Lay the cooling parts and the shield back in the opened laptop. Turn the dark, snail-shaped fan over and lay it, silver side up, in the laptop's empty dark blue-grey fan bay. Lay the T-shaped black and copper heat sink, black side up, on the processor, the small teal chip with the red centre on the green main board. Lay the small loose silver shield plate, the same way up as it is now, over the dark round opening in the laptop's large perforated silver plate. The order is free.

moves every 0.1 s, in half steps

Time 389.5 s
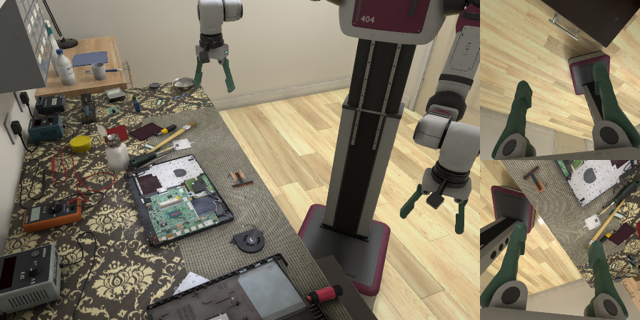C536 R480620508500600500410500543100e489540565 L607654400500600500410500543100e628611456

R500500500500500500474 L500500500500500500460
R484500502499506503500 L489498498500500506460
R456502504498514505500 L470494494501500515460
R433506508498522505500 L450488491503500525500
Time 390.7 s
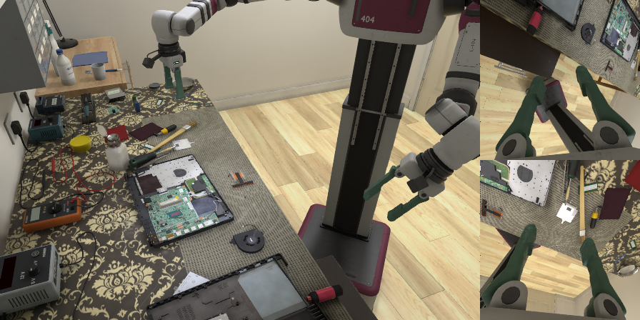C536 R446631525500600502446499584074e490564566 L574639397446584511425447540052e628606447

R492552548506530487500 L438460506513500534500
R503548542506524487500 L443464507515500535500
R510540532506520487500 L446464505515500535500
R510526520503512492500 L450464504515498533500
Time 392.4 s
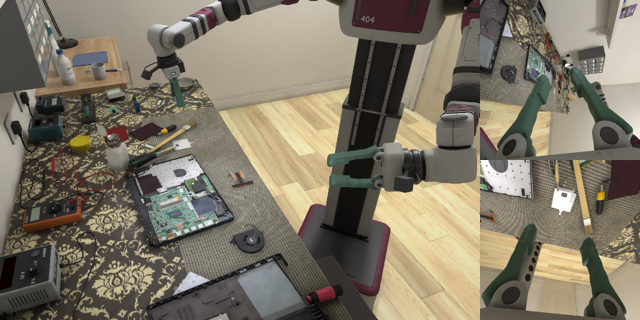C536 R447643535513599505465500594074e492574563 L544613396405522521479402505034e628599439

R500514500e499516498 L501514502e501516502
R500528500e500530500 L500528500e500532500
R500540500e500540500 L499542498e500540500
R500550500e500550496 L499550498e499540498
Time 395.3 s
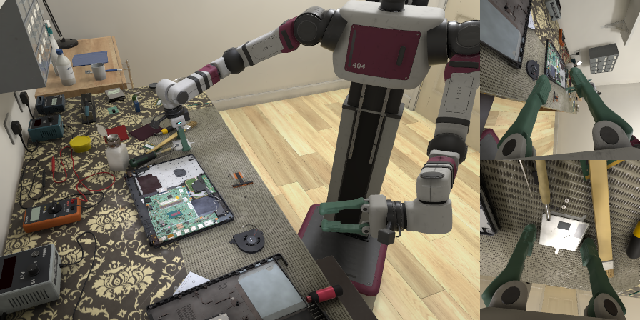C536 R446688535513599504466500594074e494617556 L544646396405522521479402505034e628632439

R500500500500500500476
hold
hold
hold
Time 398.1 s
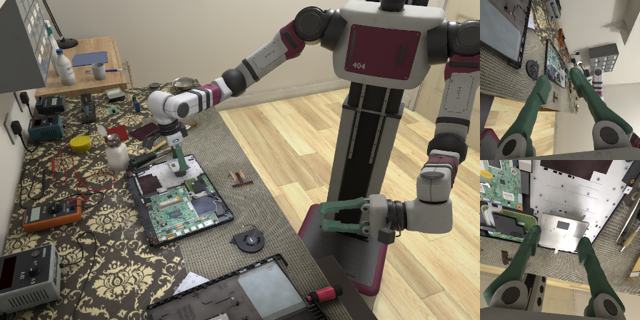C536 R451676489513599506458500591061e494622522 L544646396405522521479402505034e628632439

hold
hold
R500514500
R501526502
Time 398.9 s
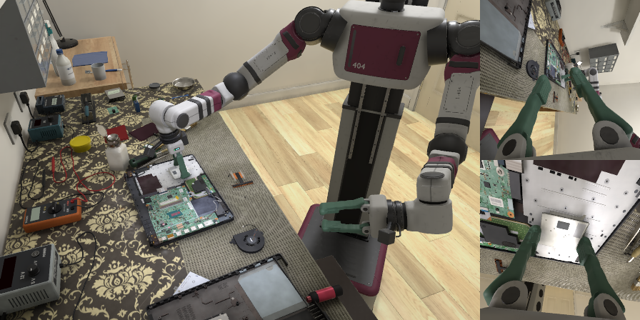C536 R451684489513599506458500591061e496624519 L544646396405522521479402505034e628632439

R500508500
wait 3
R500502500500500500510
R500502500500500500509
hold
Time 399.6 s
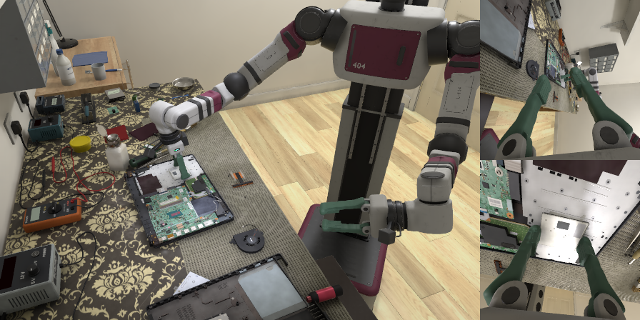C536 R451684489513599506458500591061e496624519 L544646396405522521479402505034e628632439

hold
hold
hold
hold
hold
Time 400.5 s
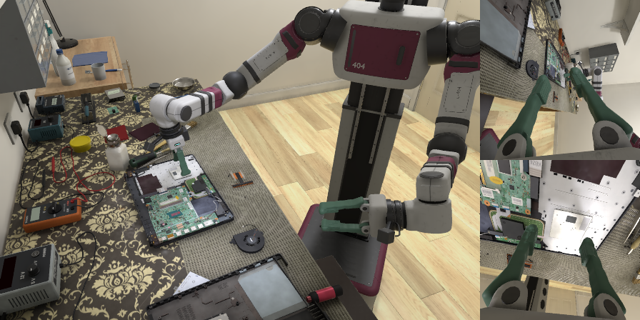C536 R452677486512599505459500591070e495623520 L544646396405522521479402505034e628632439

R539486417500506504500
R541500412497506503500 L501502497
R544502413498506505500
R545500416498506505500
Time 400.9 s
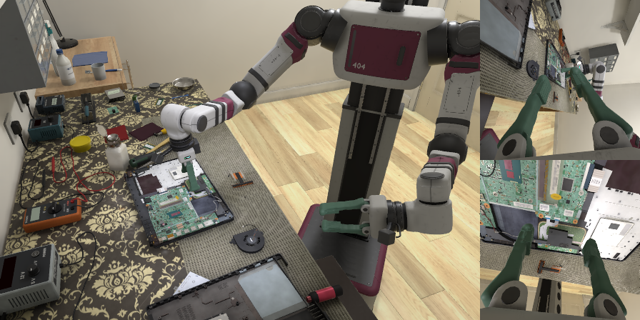C536 R463676464508600503464500593081e502626507 L544646396405522521479402505034e628632439

R550496417496506506500
R552496416497504508500
R552502418497504508500
R555506419497504508500
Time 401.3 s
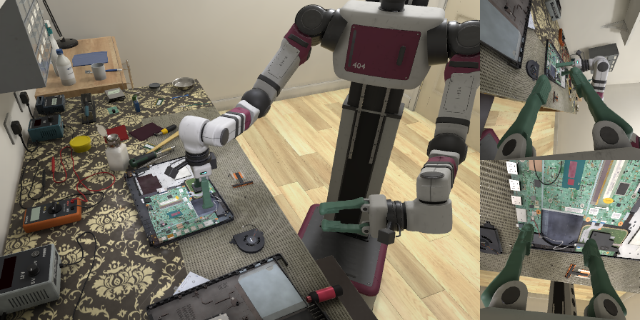C536 R474676446503600501468500595081e511626494 L544646396405522521479402505034e628632439

R558508422497500508500
R559506424497498508500
R562504427497498510500
R567500428495498510500
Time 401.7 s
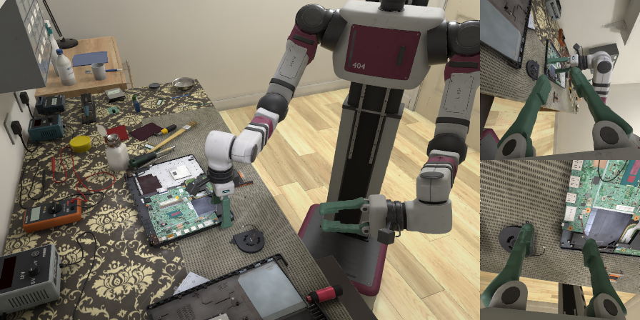C536 R488677429496600499467500594081e522624482 L544646396405522521479402505034e628632439

R568496431495494510500
R566494438496494512500
R556492451495494510500
R543492462497494508500
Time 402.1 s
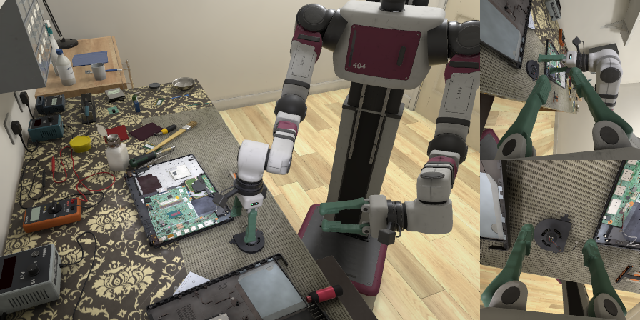C536 R501676417488599496463500593081e534621474 L544646396405522521479402505034e628632439

R523496481
hold
hold
hold
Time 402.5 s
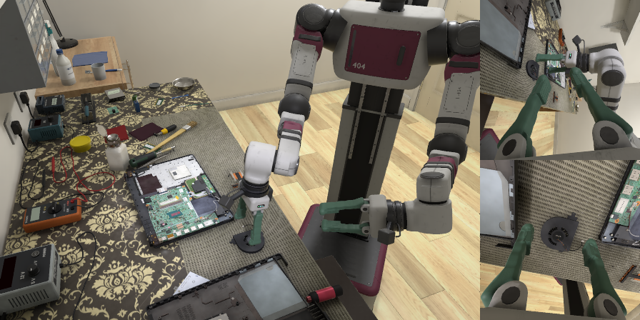C536 R503675415487599495462500592081e536620473 L544646396405522521479402505034e628632439

R500500500
R502512499
R502530499
R504542500
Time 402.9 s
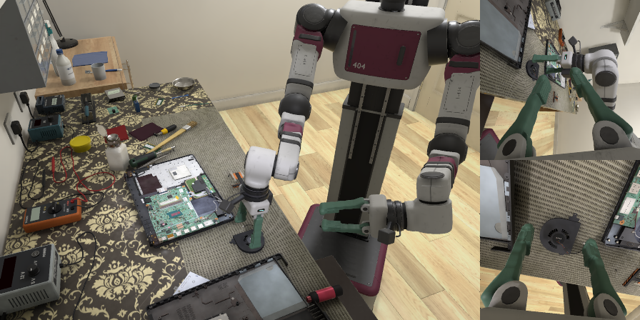C536 R503680415487599495462500592081e536620473 L544646396405522521479402505034e628632439

R504542500
R502534499498500501500
R500524500
R501514502
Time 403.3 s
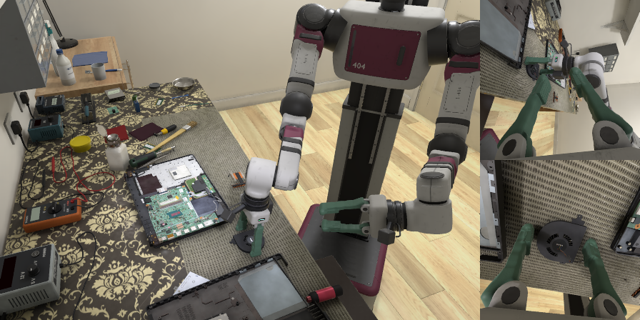C536 R504687415487599495462500592081e537618471 L544646396405522521479402505034e628632439

R500506500
R500502500
hold
R500500500500500500476
hold
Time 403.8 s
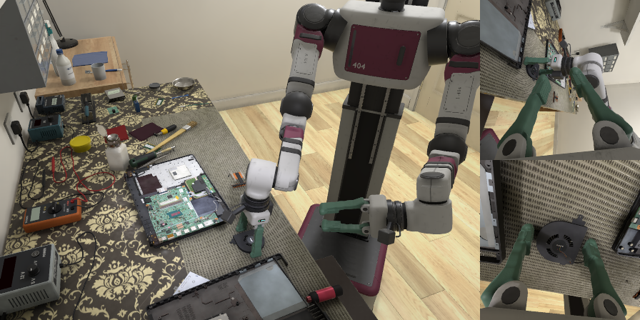C536 R504687415487599495462500592081e537618471 L544646396405522521479402505034e628632439

R500498500
hold
hold
hold
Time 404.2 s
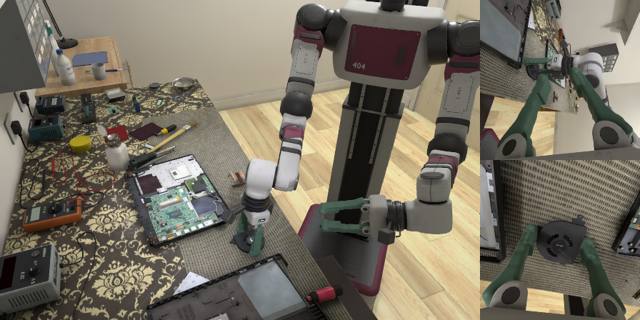C536 R504687415487599495462500592071e537618471 L544646396405522521479402505034e628632439

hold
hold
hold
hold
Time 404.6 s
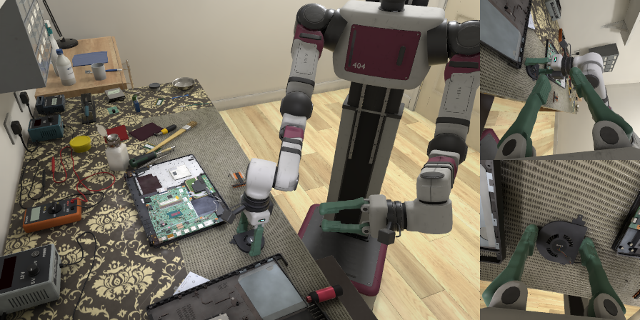C536 R504687415487599495462500592070e537618471 L544646396405522521479402505034e628632439

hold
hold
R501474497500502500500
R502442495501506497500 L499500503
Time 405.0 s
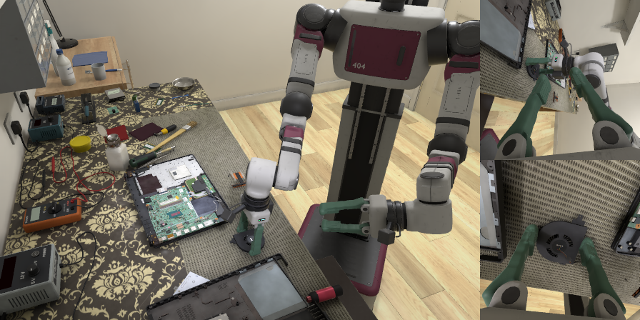C536 R504685415487599494462500593070e537619472 L544646396405522521479402505034e628632439

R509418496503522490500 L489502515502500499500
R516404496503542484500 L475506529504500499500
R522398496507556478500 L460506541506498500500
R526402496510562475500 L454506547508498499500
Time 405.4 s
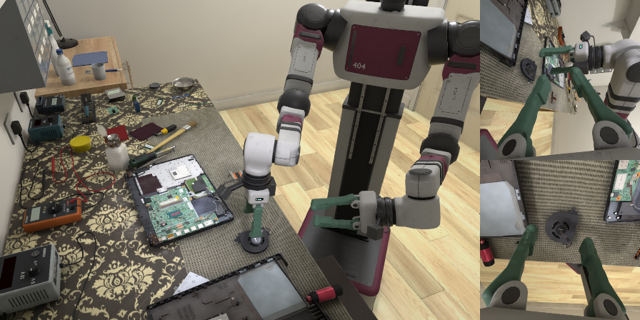C536 R507665413497600499490501600068e535614470 L539647402405522521478402502034e624634443

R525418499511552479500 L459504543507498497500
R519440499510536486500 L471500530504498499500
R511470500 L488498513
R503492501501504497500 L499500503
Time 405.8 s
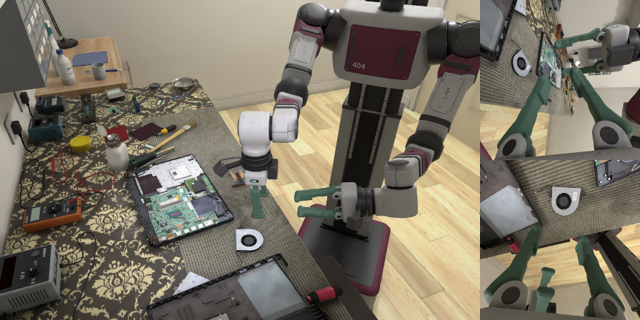C536 R511652413508600504518495598057e532605466 L532647409405522521477403499034e619636449

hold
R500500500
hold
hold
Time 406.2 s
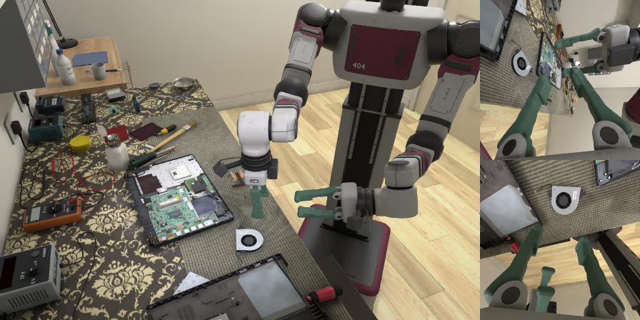C536 R511652413508600504518495598057e532606466 L532647408405522521477403499034e619636449

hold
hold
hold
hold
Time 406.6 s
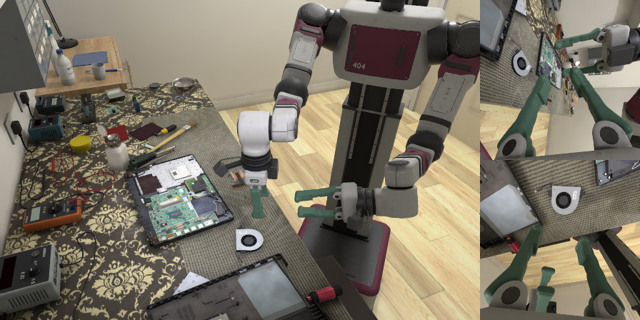C536 R511652413508600504518495598057e532606466 L532647408405522521478403499034e619636449

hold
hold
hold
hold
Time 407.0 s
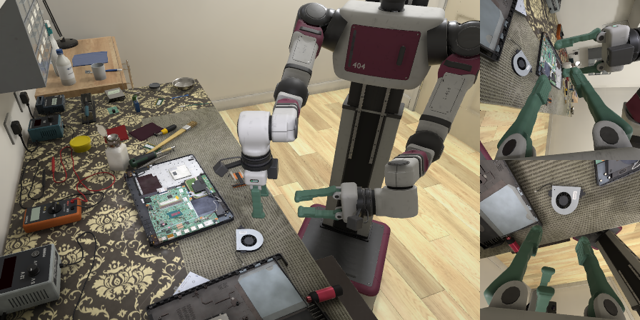C536 R511652413508600504518495598057e532606466 L532647408405522521478403499034e619636449

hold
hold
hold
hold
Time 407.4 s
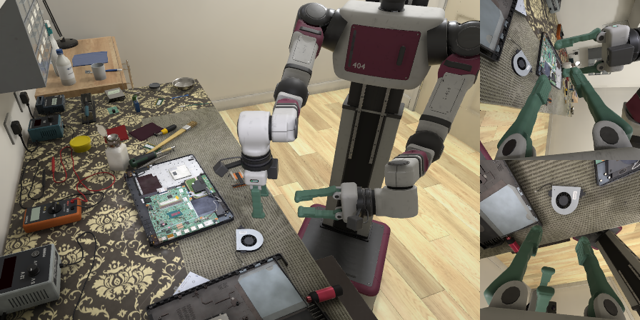C536 R511652413508600504518495598057e532606466 L532647408405522521478403499034e619636449

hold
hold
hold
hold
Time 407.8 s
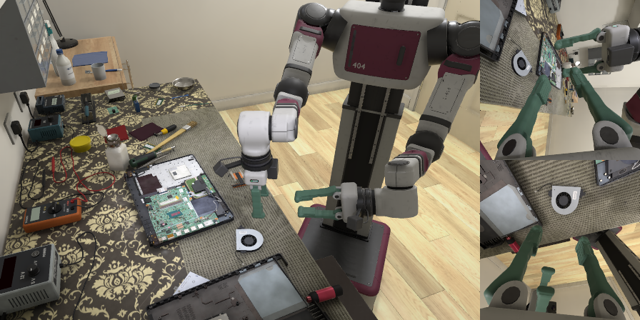C536 R511652413508600504518495598057e532606466 L532647408405522521478403499034e619636449

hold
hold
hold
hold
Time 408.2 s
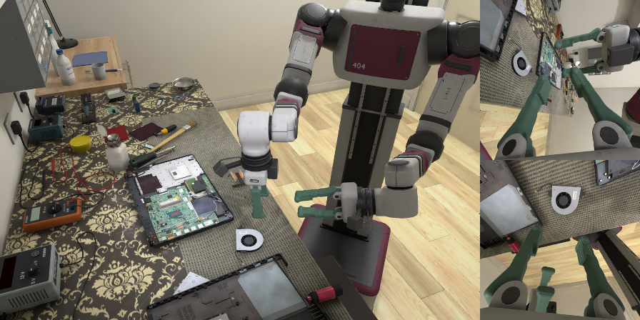C536 R511652413508600504518495598057e532606466 L532647408405522521478403499034e619636449

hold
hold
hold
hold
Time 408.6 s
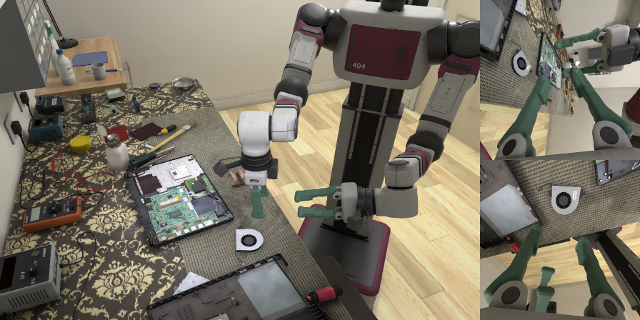C536 R511652413508600504518495598057e532606466 L532647408405522521478403499034e619636449

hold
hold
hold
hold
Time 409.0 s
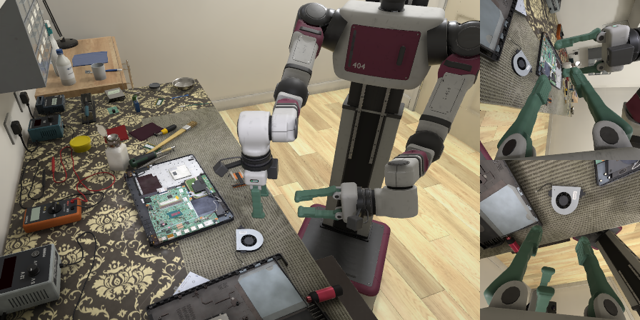C536 R511652413508600504518495598057e532606466 L532647408405522521478403499034e619636449

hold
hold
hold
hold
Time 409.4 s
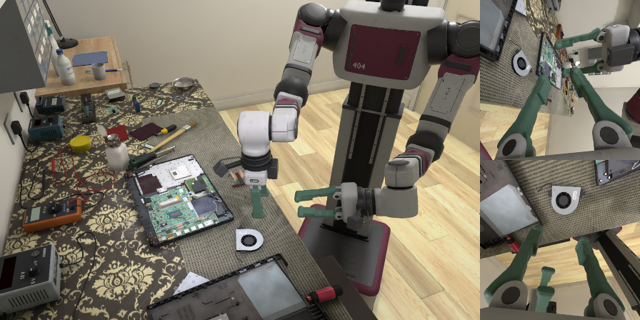C536 R511652413508600504518495598057e532606466 L532647408405522521478403499034e619636449

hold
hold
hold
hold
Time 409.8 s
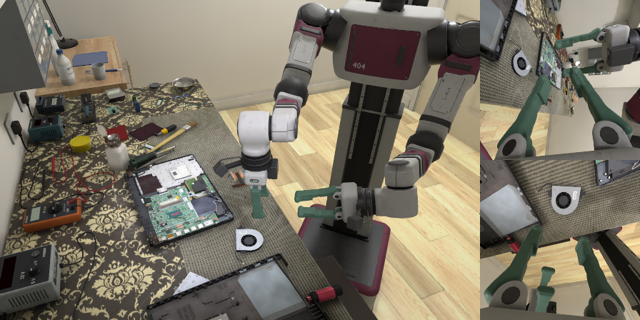C536 R511652413508600504518495598057e532606466 L532647408405522521478403499034e619636449

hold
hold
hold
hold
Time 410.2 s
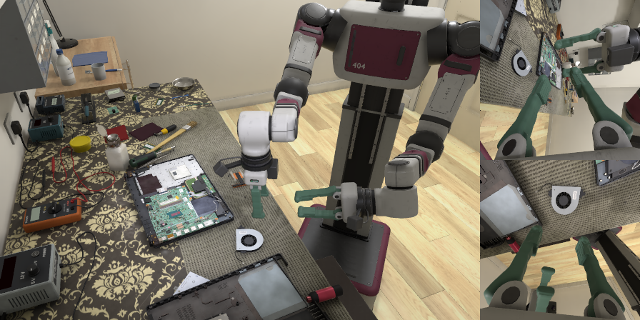C536 R511652413508600504518495598057e532606466 L532647408405522521478403499034e619636449

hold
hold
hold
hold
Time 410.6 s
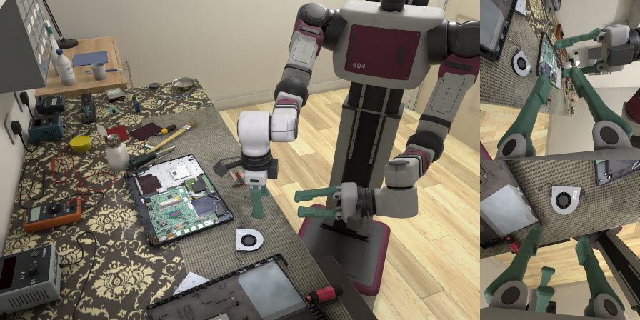C536 R511652413508600504518495598057e532606466 L532647408405522521478403499034e619636449

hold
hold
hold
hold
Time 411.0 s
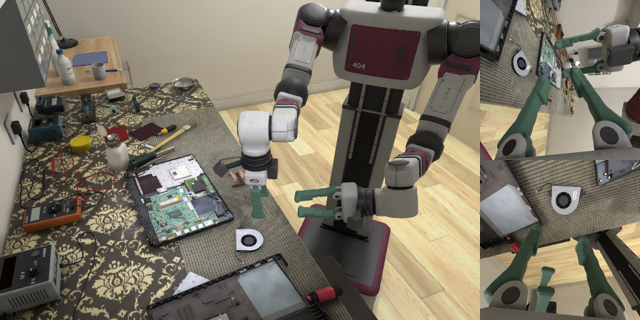C536 R511652413508600504518495598057e532606466 L532647408405522521478403499034e619636449

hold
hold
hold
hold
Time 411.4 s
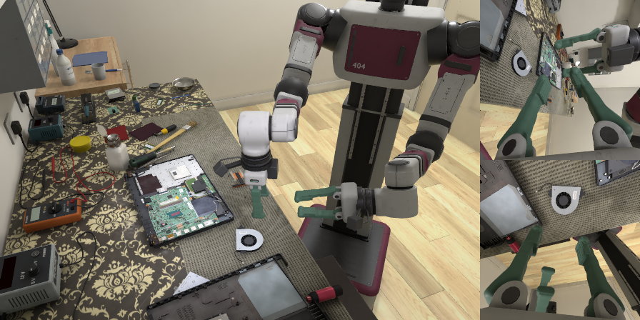C536 R511652413508600504518495598057e532606466 L532647408405522521478403499034e619636449

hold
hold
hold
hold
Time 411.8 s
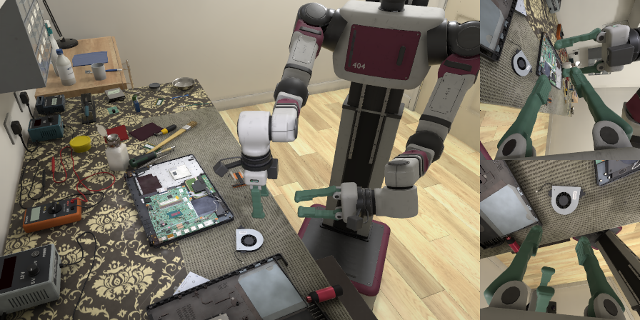C536 R511652413508600504518495598057e532606466 L532647408405522521478403499034e619636449

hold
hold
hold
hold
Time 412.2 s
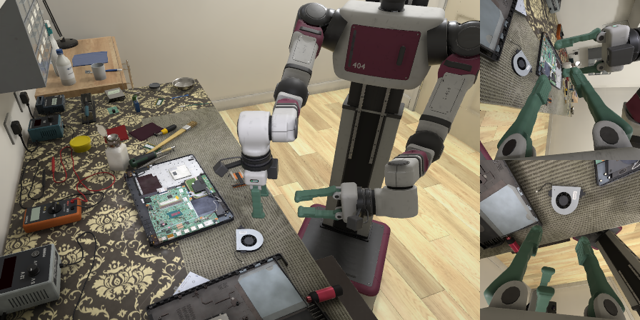C536 R511652413508600504518495598057e532606466 L532647408405522521478403499034e619636449

hold
R496512500499518503524 L497486480496500495540
R492524501497538503500 L493470460490500491540
R491534499496554501500 L491454443484500487540
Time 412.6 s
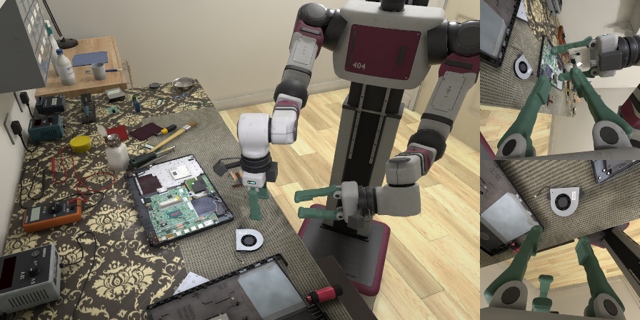C536 R511654413507600502528496596057e532608467 L532645405405524520475403501034e618632445

R487540501496564501500 L493444432484498485540
R485540501495568504500 L495438429484496485540
R488540502494568502500 L498436428482494486540
R491540504494568500500 L501434429482494487540
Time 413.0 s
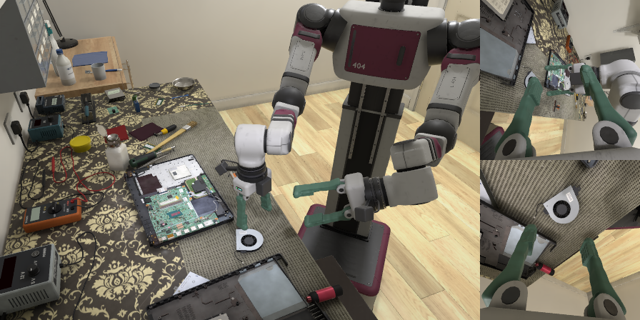C536 R508664413505600495574499567078e532615471 L530631388409538514463408514069e615617433

R489538504494568500500 L505436434483494489500
R487536505493568498500 L505446447486494490500
R489536506493564498500 L505460462489494493500
R490530508493554498500 L504476481
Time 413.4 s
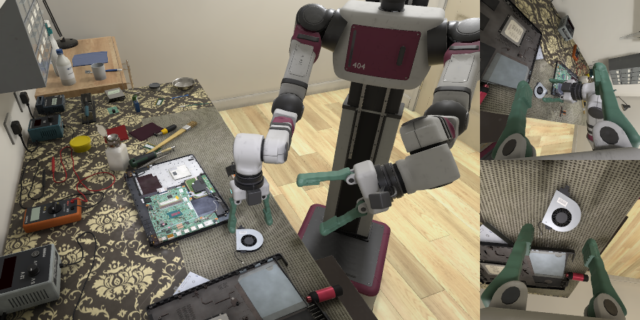C536 R505672414502599489598501521081e532621475 L532619377411546506457413522100e612602427

R493520505495540498500 L502492495
R496510501497522499500
hold
hold
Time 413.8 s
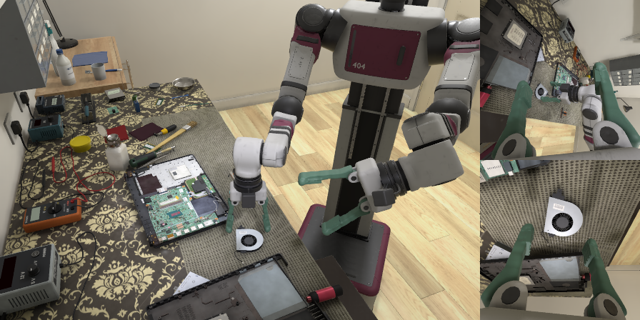C536 R504675415500599486600500502081e532624477 L532618376411546505456413522100e612601426

hold
R504520500
R505540502
R505544502
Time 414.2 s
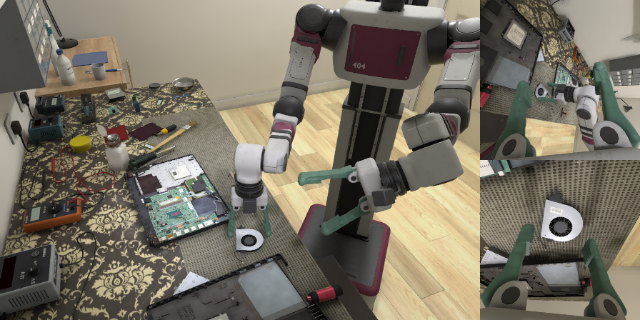C536 R505681415500599486600500502081e533624477 L532618376411546505456413522100e612601426

R504540500
R503530501
R500520500
R500510500
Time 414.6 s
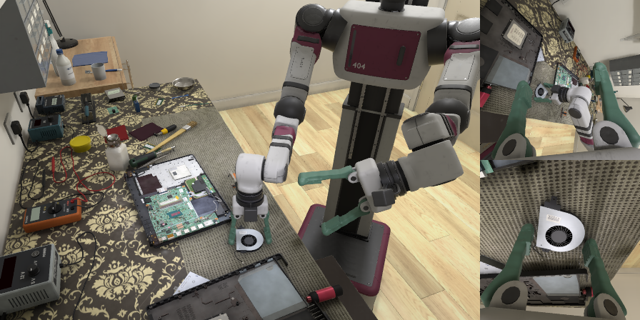C536 R505687415500599486600500502081e534624476 L532618376411546505456413522100e612601426

hold
hold
R500500500500500500476
hold
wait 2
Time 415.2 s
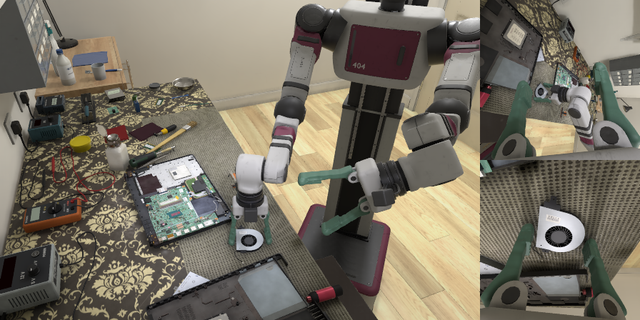C536 R505687415500599486600500502081e534624476 L532618376411546505456413522100e612601426

hold
hold
hold
hold
